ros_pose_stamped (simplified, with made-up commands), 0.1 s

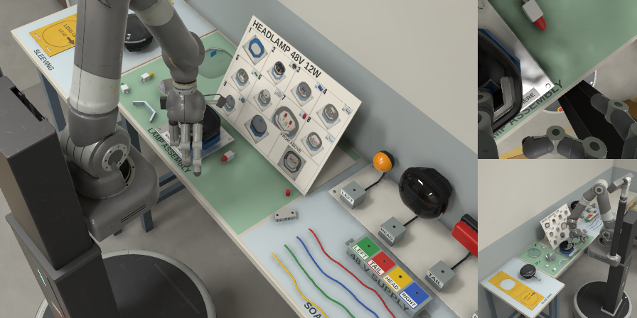R 316 20 70, -17 -21 -96, -64 -72 27, 131, tips 0 -98 174, 30 112 167, 0 56 177, -30 -24 130. Camera -305 -864 1322, 43 47 -77, 75 -66 1
pose: {position: {x: 0.3163, y: 0.0203, z: 0.0700}, orientation: {x: 0.927, y: -0.350, z: -0.043, w: 0.127}}
gripper: {position: 0.1305}
thumb: {thumb_x: 0.0000, thumb_y: -0.0980, thumb_z: 0.1735}
index: {index_x: 0.0303, index_y: 0.1116, index_z: 0.1669}
middle: {middle_x: 0.0000, middle_y: 0.0559, middle_z: 0.1775}
ring: {ring_x: -0.0303, ring_y: -0.0244, ring_z: 0.1300}

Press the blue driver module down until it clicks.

pose: {position: {x: 0.3152, y: 0.0196, z: 0.0544}, orientation: {x: 0.918, y: -0.349, z: -0.066, w: 0.177}}
gripper: {position: 0.1340}
thumb: {thumb_x: 0.0000, thumb_y: -0.0999, thumb_z: 0.1720}
middle: {middle_x: 0.0000, middle_y: 0.0556, middle_z: 0.1773}
ring: {ring_x: -0.0303, ring_y: -0.0241, ring_z: 0.1302}
